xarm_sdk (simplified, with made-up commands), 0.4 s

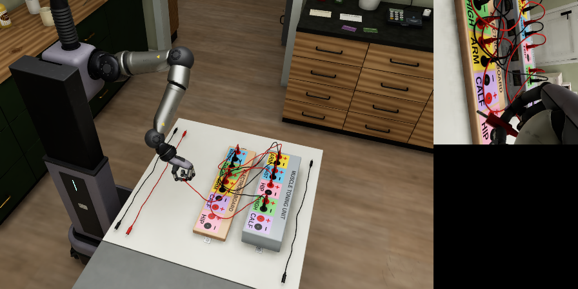R -142 -530 124, -38 -15 -91, 41 -91 -2, 1, tips 15 29 90, 16 47 91, 5 38 53, -8 36 47. Base. Camera -943 -949 1185, 67 25 -69, 35 -94 1
arm.set_servo_cartesian([-142.5, -529.7, 124.4, -178.8, 24.4, 24.6])
arm.set_gripper_position(14)
arm.move_thumb(14.6, 28.6, 89.8)
arm.move_index(16.4, 47.1, 91.2)
arm.move_middle(5.3, 37.8, 53.2)
arm.move_ring(-8.2, 35.6, 46.9)
base.move(0.0, 0.0, 0.0)

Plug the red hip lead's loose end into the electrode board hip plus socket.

arm.set_servo_cartesian([-184.1, -590.8, 140.5, -179.2, 44.1, 23.5])
arm.set_gripper_position(0)
arm.move_thumb(15.7, 39.7, 84.4)
arm.move_index(17.6, 36.5, 85.4)
arm.move_middle(5.3, 37.8, 53.1)
arm.move_ring(-8.2, 35.6, 46.8)
base.move(-0.1, 0.0, 0.0)
